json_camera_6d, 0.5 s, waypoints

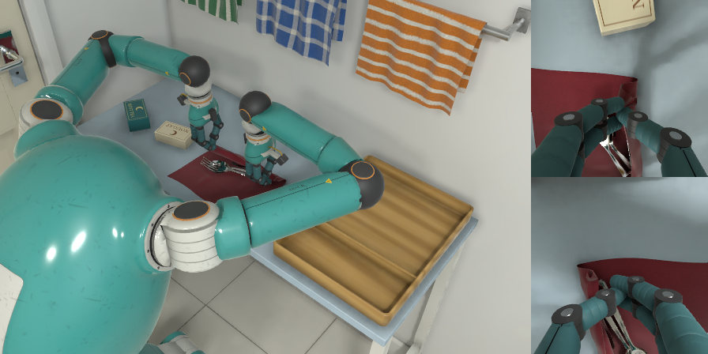R -3 3 1346, 8 66 75, -65 60 -46, 0, tips 0 0 143, 12 -2 144, -12 3 146. L -146 -91 1428, 8 66 74, 65 -60 46, 0, tips 0 6 145, 12 -3 147, -12 -3 147. Base. Camera 966, 1 -73 -68
{"right": {"position": [-0.003, 0.003, 1.346], "rotation": [0.753, 0.452, -0.479, -0.653, 0.601, -0.460], "gripper": 0.000, "thumb": [0.000, 0.000, 0.143], "index": [0.012, -0.002, 0.144], "middle": [-0.012, 0.003, 0.146]}, "left": {"position": [-0.146, -0.091, 1.428], "rotation": [-0.755, -0.445, 0.482, 0.650, -0.601, 0.465], "gripper": 0.000, "thumb": [0.000, 0.006, 0.145], "index": [0.012, -0.003, 0.147], "middle": [-0.012, -0.003, 0.147]}, "base": [0.000, 0.000, 0.000]}

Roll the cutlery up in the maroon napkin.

{"right": {"position": [-0.003, 0.003, 1.346], "rotation": [0.753, 0.452, -0.478, -0.653, 0.601, -0.460], "gripper": 0.000, "thumb": [0.000, 0.005, 0.140], "index": [0.012, -0.004, 0.143], "middle": [-0.012, -0.004, 0.143]}, "left": {"position": [-0.154, -0.082, 1.426], "rotation": [-0.755, -0.449, 0.478, 0.651, -0.605, 0.459], "gripper": 0.000, "thumb": [0.000, -0.015, 0.134], "index": [0.012, 0.014, 0.138], "middle": [-0.012, 0.014, 0.138]}, "base": [0.000, 0.000, 0.000]}
